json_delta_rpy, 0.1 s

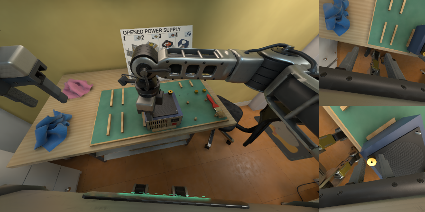R 347 47 119, 0 0 -100, 99 -11 0, 32. L 281 293 260, 16 3 -99, 23 -97 0, 61. Base. Head 3 51. Camera 116 3 457, 62 3 -78, 5 -100 0

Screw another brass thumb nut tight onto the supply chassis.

{"right": {"position": {"x": 0.5, "y": -0.5, "z": 3.8}, "rotation": {"roll": 0.0, "pitch": 0.0, "yaw": 2.5}}}
